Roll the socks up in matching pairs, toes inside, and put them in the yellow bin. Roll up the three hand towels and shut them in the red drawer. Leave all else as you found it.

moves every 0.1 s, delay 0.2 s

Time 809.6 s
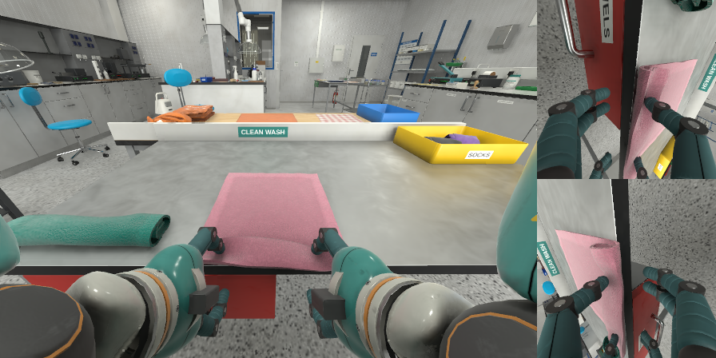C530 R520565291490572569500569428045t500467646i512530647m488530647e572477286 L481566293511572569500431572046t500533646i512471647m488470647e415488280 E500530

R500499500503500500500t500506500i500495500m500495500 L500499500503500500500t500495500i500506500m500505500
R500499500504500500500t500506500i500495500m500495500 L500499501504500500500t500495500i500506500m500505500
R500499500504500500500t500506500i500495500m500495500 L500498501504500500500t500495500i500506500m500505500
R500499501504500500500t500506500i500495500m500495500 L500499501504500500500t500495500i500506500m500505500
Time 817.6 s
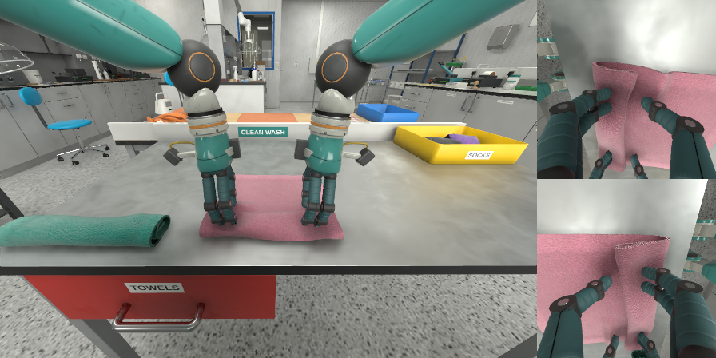C530 R520558320489599493500493400040t500471646i512528647m488528647e577461285 L481558322511599493500507600040t500529645i512472646m488472647e421468285 E500530

R500496497502500500500 L500496496
R500495496503500500500 L500495495502500500500
R500494496503500500500 L500494496503500500500
R500494497503500500500 L500493497504501500500
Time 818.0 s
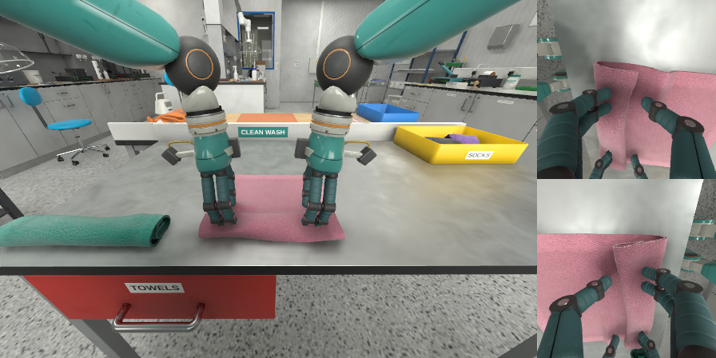C530 R520557319489599495500495400040t500471646i512528647m488528647e577459285 L481557321511599494500506600040t500529645i512472646m488472647e420467285 E500530

R500493498503500500500 L500493498504500500500i500499500
R500492499504500500500 L500492498503500500500
R499492498504500500500 L500492498503500500500
R500492499503500500500 L500492499503500500500
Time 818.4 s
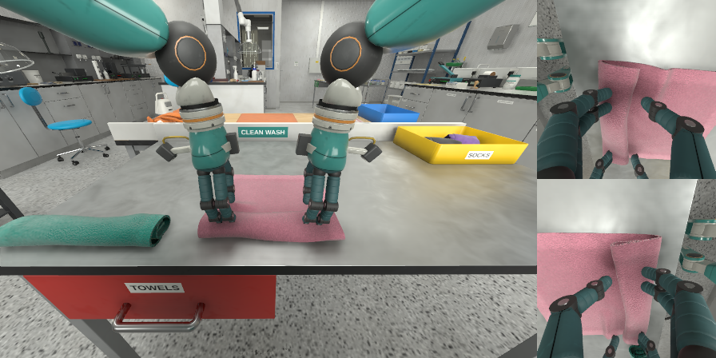C530 R520554318489599499500499400040t500471646i512528647m488528647e579456284 L481554320511599500500500600040t500529645i512473646m488472647e418463284 E500530

R500493500502500500500 L499494499503500500500
R500495500502500500500 L499495500
R500497500 L500498500501500500500
hold
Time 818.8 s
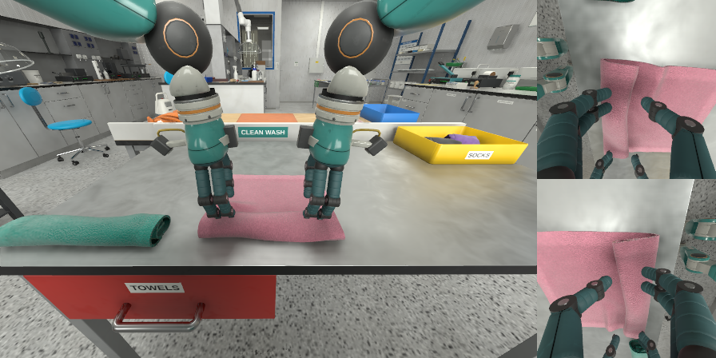C530 R520551318489599504500504400040t500471646i512528647m488528647e580452283 L481551319511599504500496600040t500529645i512472646m488472647e416460283 E500530

L500500500
hold
R500501500499500500500t500496500i500503500m500504500 L500500500499500500500t500504500i500496500m500496500
R500503500495500499500t500488500i500512500m500512500e495505502 L500503500495500500500t500513500i500488500m500487500
R500506500490500500500t500482500i500517500m500518500 L500506499490500500500t500518500i500483500m500483500
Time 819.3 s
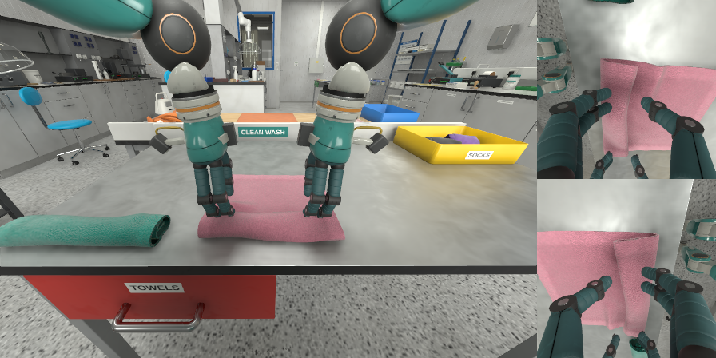C530 R520550317489599505500505400040t500471646i512528647m488528647e580451283 L481550319511599505500495600040t500529645i512472646m488472647e416460283 E500530

R500507501488500500500 L500507499488500500500
R500507500488500500500 L501507499488500500500
R500506499488500500500 L501506498488500500500
R500507498488500500500 L500506498489500500500
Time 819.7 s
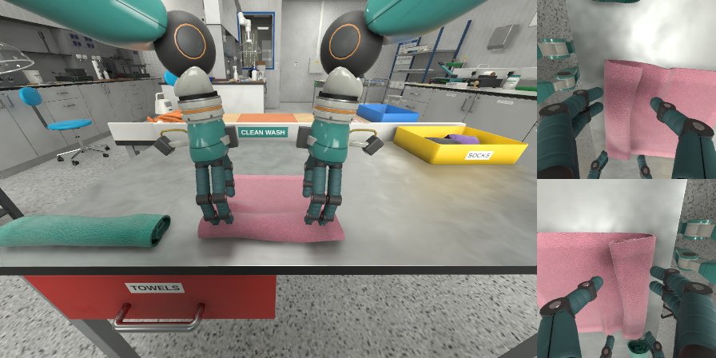C530 R520552318490599493500493400069t500456646i512542647m488543647e578456284 L481552319511599493500507600070t500544646i512458647m488458647e418464284 E500530

R499507498488500500500 L500507498489500500500m500499500e514512504
R500507498489500500500 L500507499489500500500
R500506497491500501500 L500506498491500500500
R500504496494500501500 L500504496494500500500
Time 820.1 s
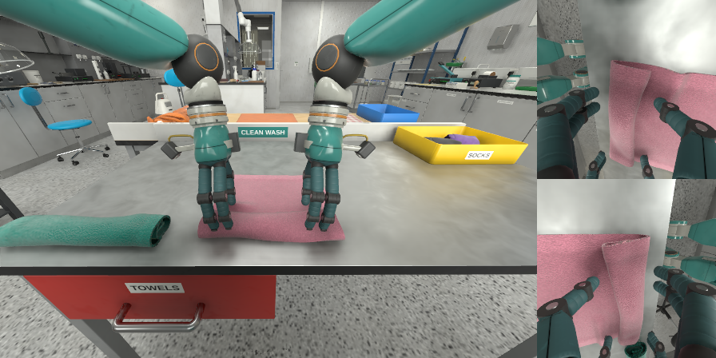C530 R520555317490596475500475403075t500453646i512545647m488546647e575465286 L481555317511596476500524597075t500547646i512455646m488455647e424470286 E500530

R500502494497500500500 L501502494497500500500
R500501493e500496500 L500501493
R500501492 L499500493
R500499491 L499500493
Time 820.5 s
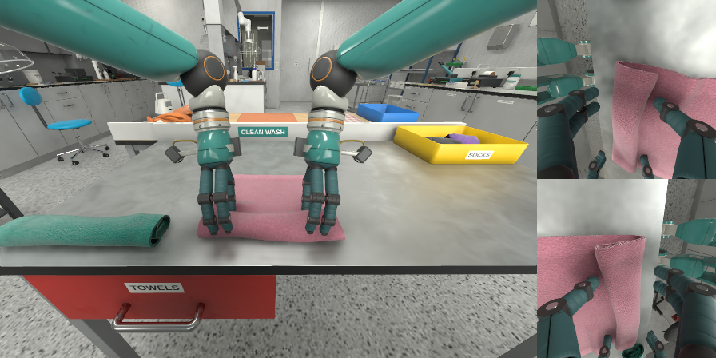C530 R520556315489593466500466406076t500453646i512545647m488546647e573469286 L481557315511594466500534594076t500547646i512455646m488454647e427473286 E500530

R500500490501500500500 L500500493501500500500
R501500490 L500500493
R500501490502500500500 L500500494502500500500
R500501490502500500500 L500501494
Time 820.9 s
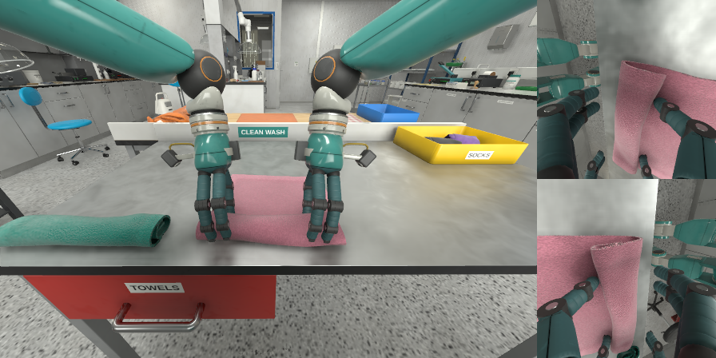C530 R520557311489594467500466406076t500453646i512545647m488546647e575466286 L481557312510594467500534594076t500547646i512455646m488454647e424472286 E500530

R500501492502500500500 L500501496502500500500
R500500495503500500500 L500501497503500500500
R500498497507500500500 L500498498507500500500
R500495498510500499500e505480498 L500495498510500500500e491483498
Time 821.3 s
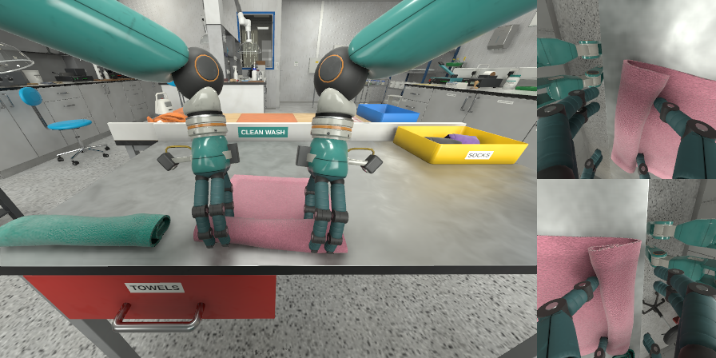C530 R520557307489595469500469405076t500453646i512545647m488546647e578464285 L481557310510595469500531595076t500547646i512455646m488454647e422471285 E500530

R500491499514500499500e504473496 L500491498514500500500
R500490500516500500500e505472495 L500490498516500500500
R500493500511500501500 L500493499511500500500
hold
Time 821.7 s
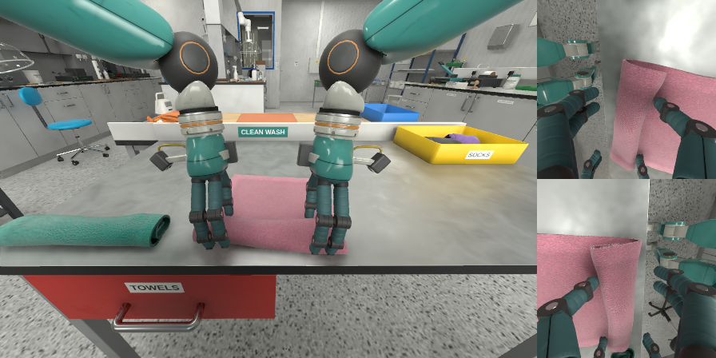C530 R520555306490598481500480402076t500453646i512545647m488546647e580456284 L481556310510598480500520598076t500547646i512455646m488454647e418465284 E500530

hold
L500499501
hold
hold
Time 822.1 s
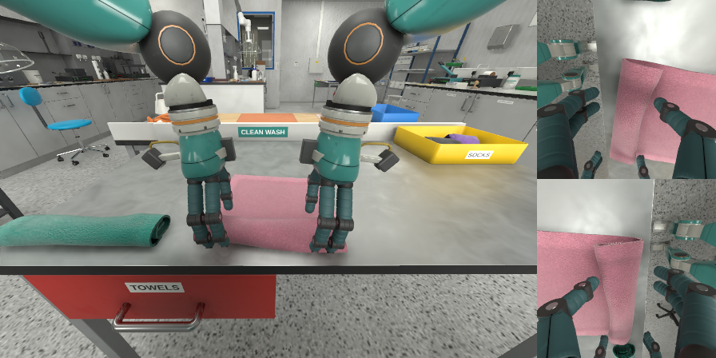C530 R520553306489599493500493400076t500453646i512545647m488546647e581452283 L481554309510599493500507600076t500547646i512455646m488454647e416461283 E500530

hold
R499500499 L500500499
hold
hold
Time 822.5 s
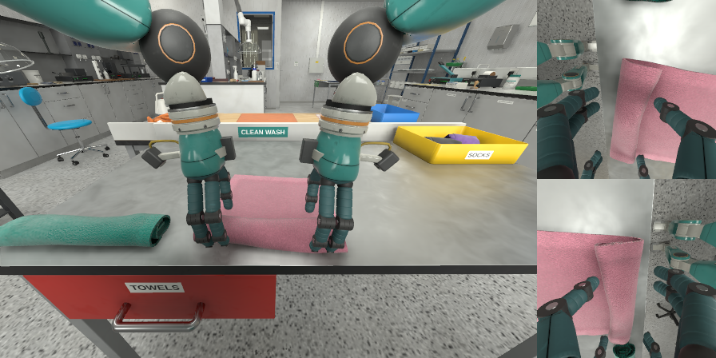C530 R520553306489599493500493400076t500453646i512545647m488546647e581452283 L481553310510599493500507600076t500547646i512455646m488454647e416461283 E500530

hold
R500502502502500500500 L500502502502500500500
R500504503504500500500 L500504505504500500500
R500508504507500499500 L500507506506500500500
R501510504508500499500 L500509507507500500500
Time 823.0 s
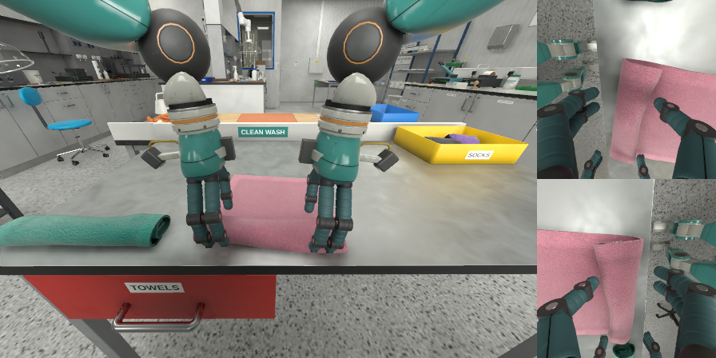C530 R520553306489599493500493400076t500453646i512545647m488546647e581452283 L481553309510599494500506600076t500547646i512455646m488454647e416461283 E500530

R500511503 L500511506505500500500
R500511503 L500511504
R500509503 L500510503
R500506502 L500507502
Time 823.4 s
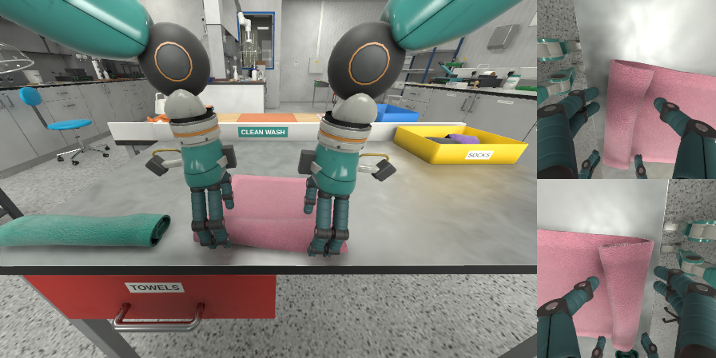C530 R520557308490599503500503400076t500453646i512545647m488546647e579452284 L481557313510599503500497600076t500547646i512455646m488454647e416462284 E500530

L500504500
R500501500
hold
hold
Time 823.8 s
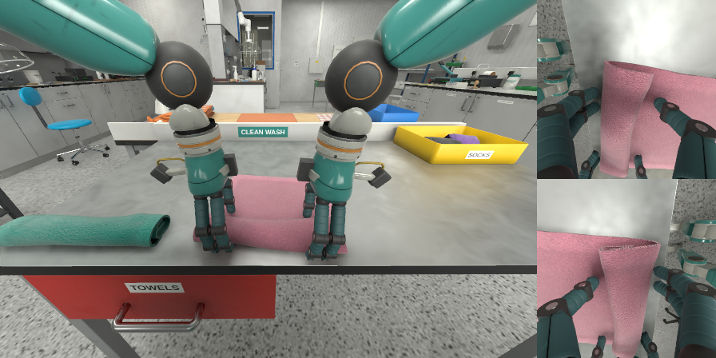C530 R520560309490599503500503400076t500453646i512545647m488546647e578454284 L481560313510599503500497600076t500547646i512455646m488454647e417464284 E500530

R500501499t500508500i500492500m500492500 L500500499t500492500i500509500m500508500
Rt500512500i500488500m500488500 L500500497t500488500i500512500m500512500
R500500499m500488500 L500500497t500488500i500512500m500512500
R500499499t500511500i500488500m500488500 L500500497t500488500i500512500m500512500
R500500498t500502499i500498499m500498499 L500500496t500498500i500502500m500502500
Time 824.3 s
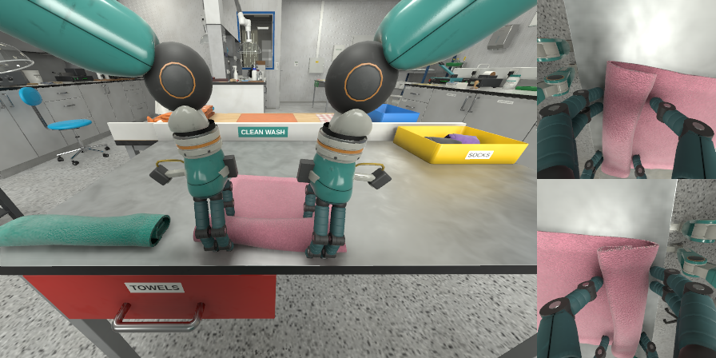C530 R520560308490599503500503400060t500461646i512538647m488538647e578454284 L481561313510599503500497600060t500539646i512463647m488462647e417464284 E500530

R500500497t500506499i500495499m500495499 L500500496t500494499i500505499m500505499
R500500497t500509498i500493499m500493499e498496500 L500500495t500492498i500507499m500507499
R500500497501500500500i500493499 L500500495
R500500496t500507499i500494499 L500500495t500493499
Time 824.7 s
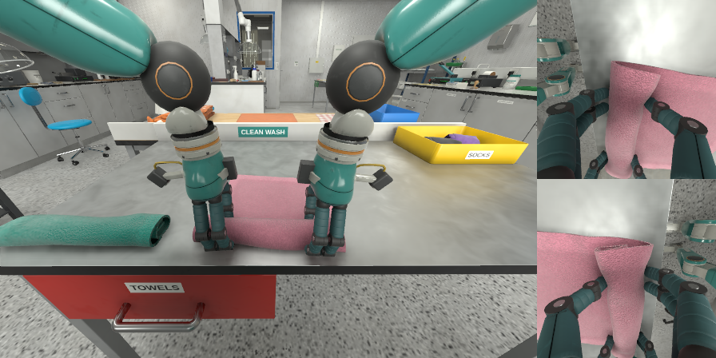C530 R520560307490599503500503400047t500468645i512531646m488531646e578454284 L481561311510599503500497600046t500532645i512469646m488469646e416464284 E500530

R500500497t500505499i500494499m500495499 L500500495501500500500t500495499i500505499m500505499
R500500498t500503500i500497500m500497500 L500500494t500497500i500503500m500503500
R500500497t500501500 L500500494t500499500
R500500497501500500500t500499501 L500500496t500500501
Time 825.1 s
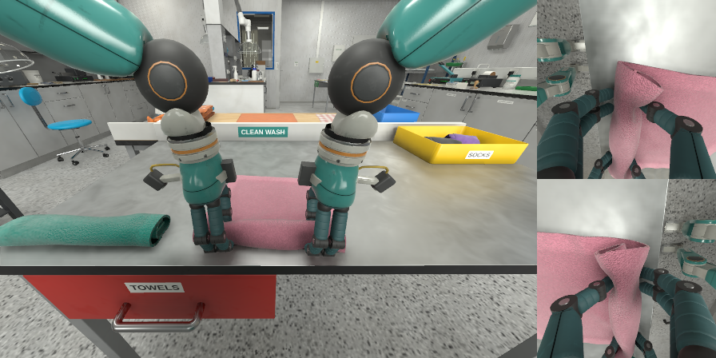C530 R520560306490599504500504400032t500476644i512525645m488525646e578453284 L481560309510599504500496600032t500524644i512476646m488475646e416463283 E500530

L500500497t500501501
Ri500500501m500500501 L500500498i500500501
hold
hold
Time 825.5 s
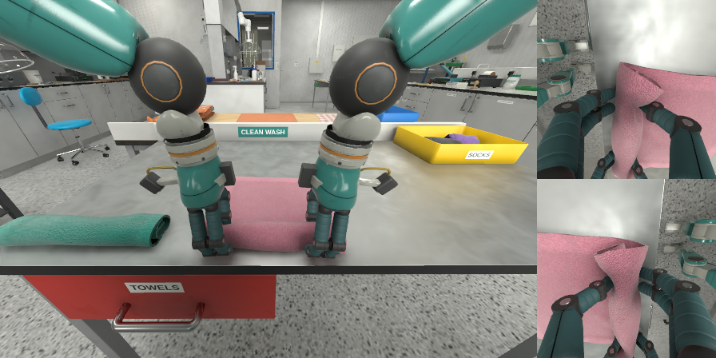C530 R520560305490599504500504400030t500476645i512523646m488523646e578452284 L481560307511599504500496600030t500524645i512478646m488477646e415463283 E500530

hold
R500499498499500500500t500500501 L500500498499500500500m500499501
R500499497497500500500t500496501i500504500m500504500 L500499497498500500500t500504501i500496500m500495501
R500499496t500488501i500511500m500512500 L500499496498500500500t500512501i500488500m500488501
R500499497498500501500t500484500i500516500m500516500 L500500497498500500500t500516500i500483500m500484500
R500499497t500486500i500514500m500514500 L500500497t500514500i500485500m500486500
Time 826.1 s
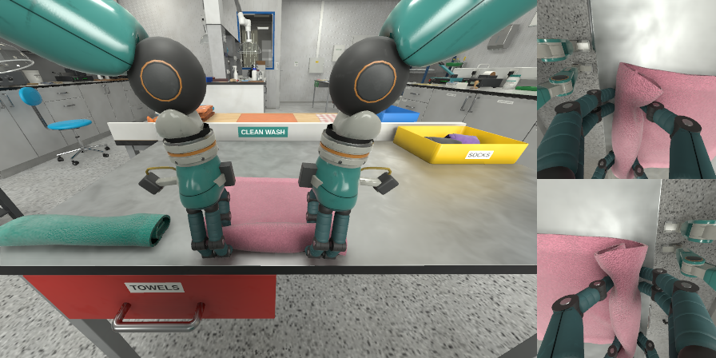C530 R520560304490599502500502400032t500475645i512524647m488524647e578452284 L481560306510599502500497600032t500525645i512477647m488476647e415463283 E500530

R500500497499500500500 L500500497499500500500
R500500497 L500500497e502496500
R500500497 L500500497t500501500
R500499497 L500499498
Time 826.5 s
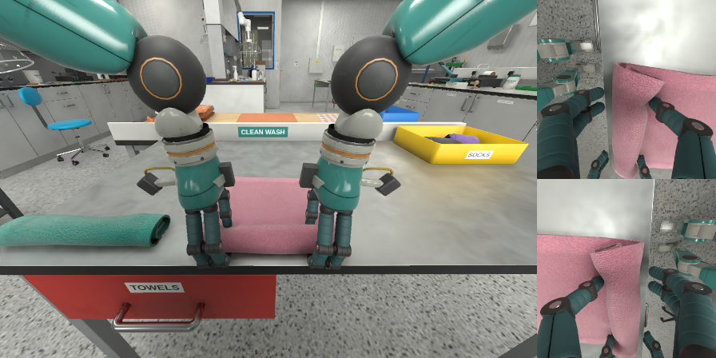C530 R520560303489599500500500400063t500459646i512539647m488540647e579453284 L481560305510599500500500600064t500541646i512460647m488460647e415463283 E500530

L500499498
R500498500 L500497499
R500496500 L500496500
R500493501501500500500 L500494501501500500500
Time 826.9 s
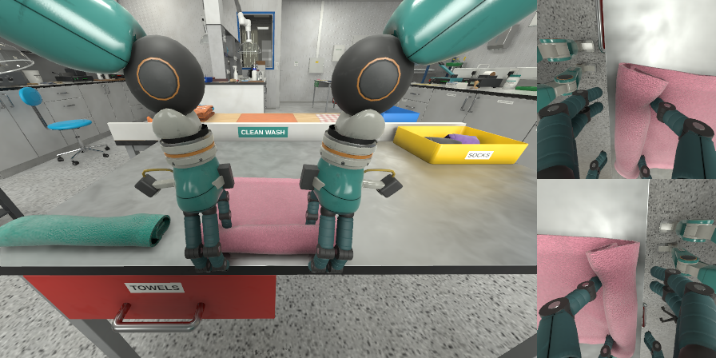C530 R520560302489599500500500400066t500458646i512541647m488541647e579452284 L481560304510599500500500600066t500542646i512459647m488459647e415462283 E500530

R500491503502500500500 L500491502502500500500
R500489502503500500500 L500489502503500500500
R500489500505500500500 L500489501504500500500
R500489498507500500500e496483497 L500489498506500500500
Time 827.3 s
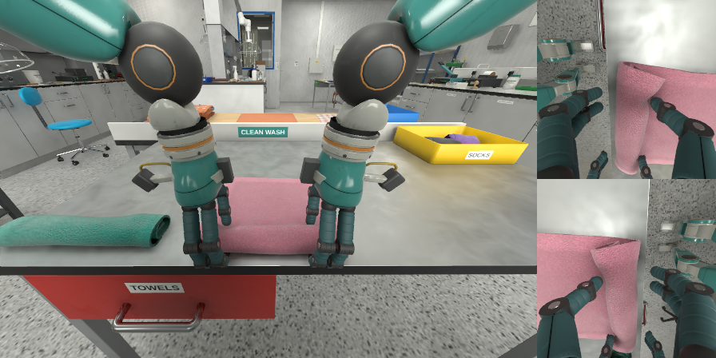C530 R520557303489599502500502400066t500458646i512541647m488541647e579450283 L481557304510599502500498600066t500542646i512459647m488459647e415460283 E500530

R500490497507500500500e495482497 L500489496508500500500
R500493497505500500500
L500498499
R500500501
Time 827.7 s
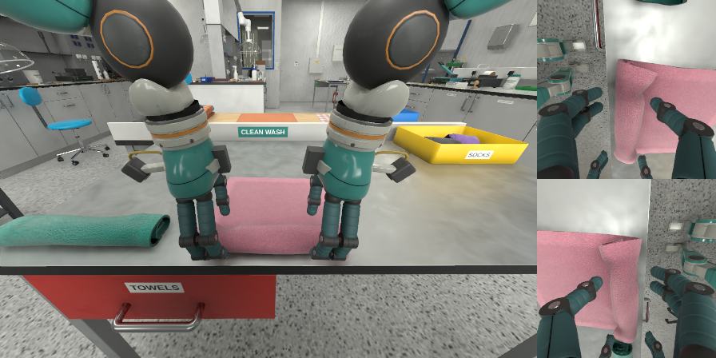C530 R520552302489599511500511401066t500458646i512541647m488541647e579443282 L481552304511599511500489599066t500542646i512459647m488459647e413455282 E500530

hold
R500500499t500499500i500501500m500501500 L500500499501500500500t500501500i500499500m500499500
R500501495503500499500 L500501495504500500500
R501502491507500499500 L500502491507500501500
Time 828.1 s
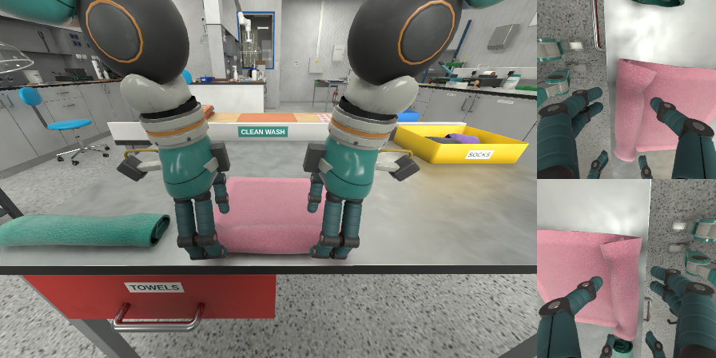C530 R520551302489599512500512401066t500458646i512541647m488541647e579442282 L481552303511599512500488599066t500542646i512459647m488459647e413455282 E500530

R501504487511500500500 L500504487511500501500
R501505485515500500500 L501506485514500500500
R500508488516500500500 L501508487515500500500
R499509493516500501500 L501509492515500500500
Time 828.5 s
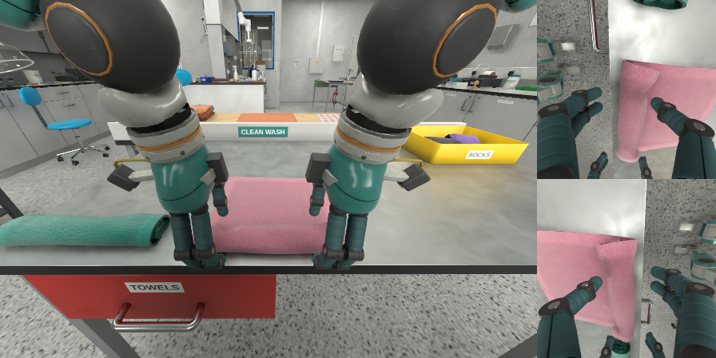C530 R521552299490597521500522402067t500457646i512541647m488541647e578442282 L481552300510597522500478598067t500543646i512458647m488458647e413455282 E500530

R499513497516500501500 L500513497516500500500
R499516499516500501500 L500517499516500500500
R499518500514500500500 L500518500514500500500e509528503
R500518499512500500500 L501518500512500499500e509526502
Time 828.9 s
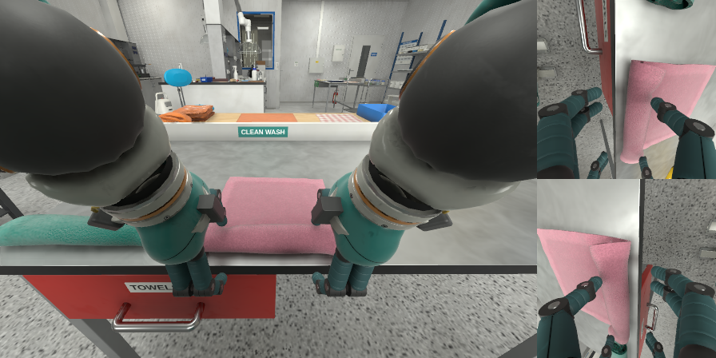C530 R521557295490589544500544410067t500457646i512541647m488542647e578452284 L482557297510589544501456590067t500543646i512458647m488458647e415463283 E500530

R500515500508500500500 L500515500508500499500e506521500
R500511500505500500500 L500511500504500500500
R500505500 L500505501
L500502500501500500500
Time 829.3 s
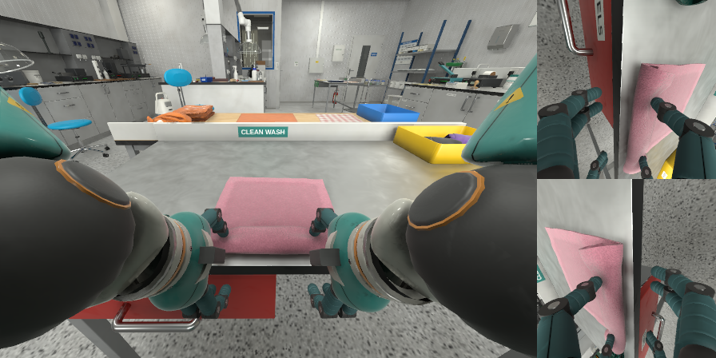C530 R521563295489581557500558418067t500457646i512541647m488542647e574465286 L482563297511581558500442582067t500543646i512458647m488458647e418474284 E500530

hold
hold
hold
hold
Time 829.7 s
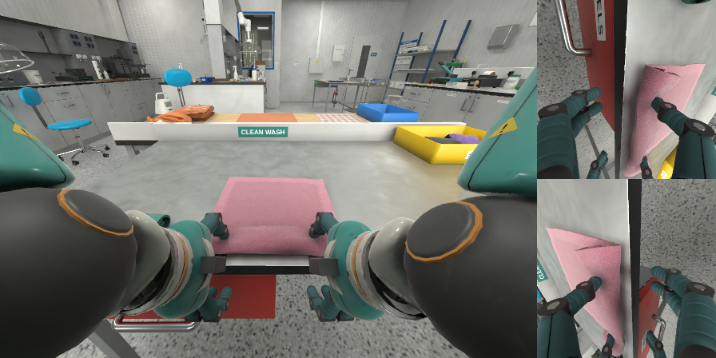C530 R521565295489579560500560420068t500456646i512541647m488542647e574467286 L482565297511579560500440580068t500543646i512458647m488458647e418476284 E500530

R500501501 L500501501
Rt500501500
hold
Rt500502500
hold
Rt500502499
R501500498501500500500t500509500i500492500m500492500 L500501498501500501500t500492500i500508500m500508500
R501500495503500500500t500512500i500488500m500488500 L500500495503500501500t500488500i500512500m500512500
R500501492504500500500t500512500i500488500m500488500 L500500492504500500500t500488500i500512500m500512500
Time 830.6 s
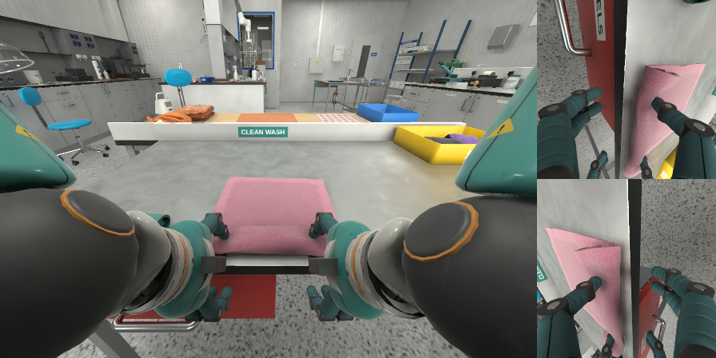C530 R521565296490579560500560420068t500456646i512541647m488542647e574468286 L482566297511579560500440580068t500543646i512458647m488458647e418476284 E500530

R500500491504500500500t500512500i500488500m500488500 L499500491504500500500t500488500i500512500m500512500
R500500491504500500500t500502500i500488500m500487500 L499500492504500500500t500487500i500512500m500513500
R500500492504501500500t500498500i500488500m500487500 L500500493504500500500t500487500i500513500m500513500
R500501494504501500500i500488500m500487500 L500500494504500500500t500500499i500513500m500513500
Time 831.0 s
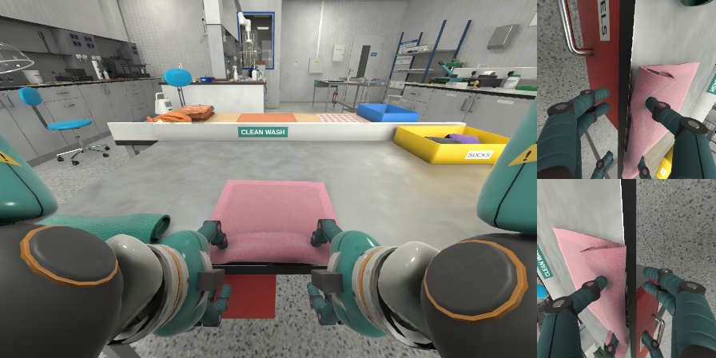C530 R521565293489576564500565424047t500466646i512529647m488530647e573471286 L482565295510576564500435576046t500534646i512470647m488470647e420479284 E500530

R500500495504500500500t500502500i500494500m500494500 L500501495504500500500t500496499i500506500m500506500
R500499497504500500500t500508499i500499499m500499499 L499501497504499500500t500491498i500502499m500503499
R499498498503500500500t500504500i500496500m500496500 L499499498503499500500t500495500i500504500m500504500
R500499499503500500500t500510500i500495500m500495500 L500499499503500500500t500489500i500505500m500505500
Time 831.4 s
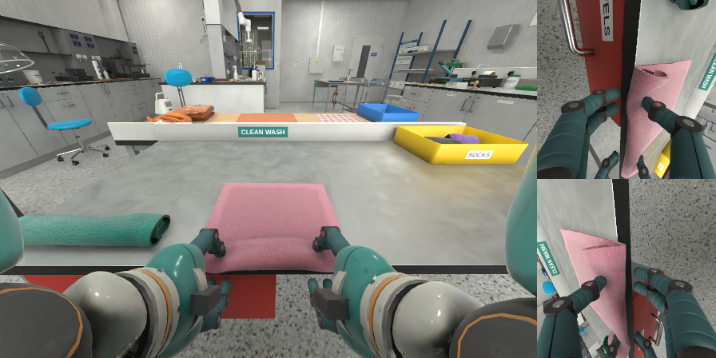C530 R521565290490572569500569428035t500464646i512516647m488516647e571475286 L482565292511572569500431572028t500529646i512484647m488484647e421483284 E500530

R500499500504500500500t500512500 L500500500503501500500t500500499
R500499501504500500500t500513500i500496500 L500500502503500500500t500495499i500502499m500502499
R501499502503500500500t500514500 L500499502503500500500t500491497i500505498m500505498
R500499502503500500500t500506499m500497499 L500498502503500500500t500489497i500506497m500506497
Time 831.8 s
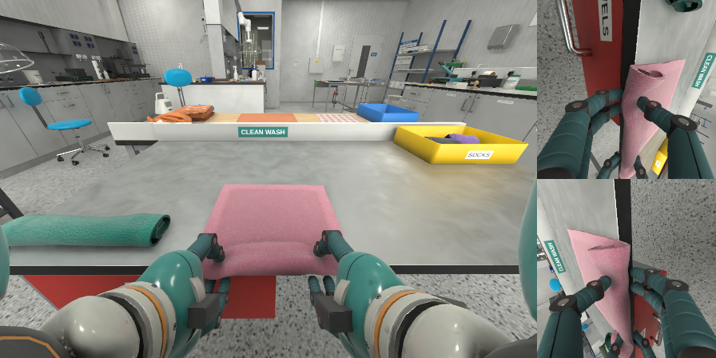C530 R521564290490568573500573432023t500472646i512513647m488512647e569477286 L482564292511568573500427568017t500522646i512488647m488488647e422485284 E500530

R500499502t500506497i500494498m500493498 L500498502503500500500i500505498
R500499501501500500500t500508496i500491497m500489497 Lm500504499
R500498502501500500500t500509496i500491497 L500499501
R500498501 L499497501
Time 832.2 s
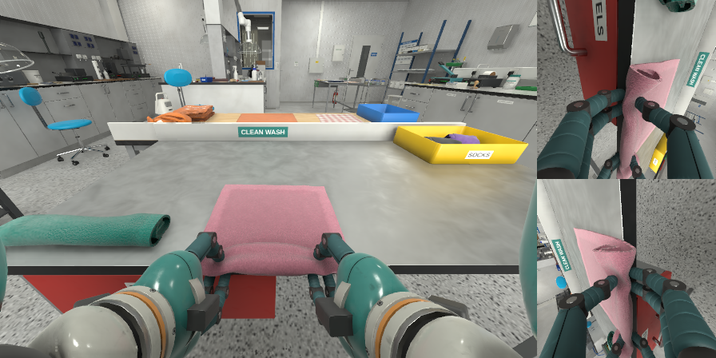C530 R521563291490565575500576435015t500480647i512511647m488511647e568478286 L482563292511565575500424565011t500519645i512491645m488492645e423486284 E500530

R500497501 L499497501
R500496501 L500497502
R500497501 L500496502t500494498
R501498501 L500497501i500503499
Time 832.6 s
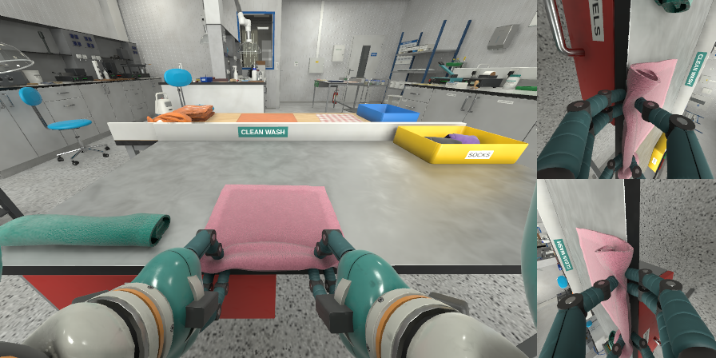C530 R521562291489564576500577436007t500481645i512505645m488505646e568477286 L482562293511564576500424565009t500518645i512491645m488492645e423485284 E500530

R500498501 L500498500
R500499500 Lm500503499
hold
R500500500
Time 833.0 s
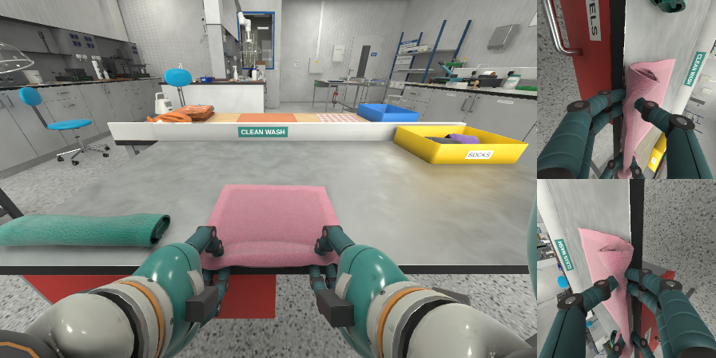C530 R521561292490564576500576436007t500481645i512505645m488505646e569476286 L482561293511564576500424565009t500517645i512491645m488492645e423484284 E500530

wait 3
R501497501496500500500 L500497501497500501500
R501494502492500500500 L500494502492500501500
R500491504488500500500 L500491503487500500500
R500491505484500500500t500507498e514462498 L500490504484500500500
